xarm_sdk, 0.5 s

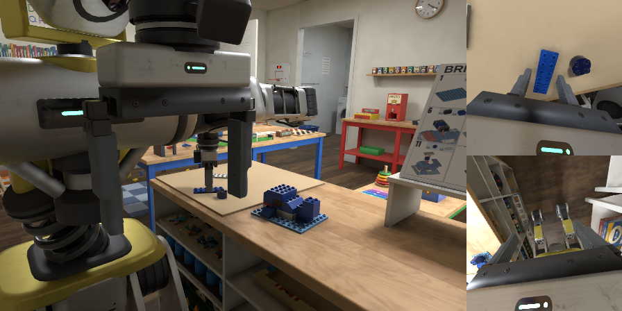R 278 20 1049, 0 0 -100, 0 -100 0, 110. L -266 419 830, 0 0 -100, 86 -51 0, 51. Base. Camera 497 -103 1144, -75 61 -23, 63 78 1
right.set_servo_cartesian([278.3, 19.7, 1048.7, -180.0, 0.0, 0.0])
right.set_gripper_position(850)
left.set_servo_cartesian([-266.4, 418.5, 829.5, 179.8, -0.1, 59.3])
left.set_gripper_position(390)
base.move(0.0, 0.0, 0.0)

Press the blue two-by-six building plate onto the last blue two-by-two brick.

right.set_servo_cartesian([278.4, 19.5, 1048.6, -180.0, 0.0, 0.0])
left.set_servo_cartesian([-266.6, 418.5, 822.2, 179.9, -0.1, 59.3])
left.set_gripper_position(81)
base.move(-0.1, 0.0, 0.0)
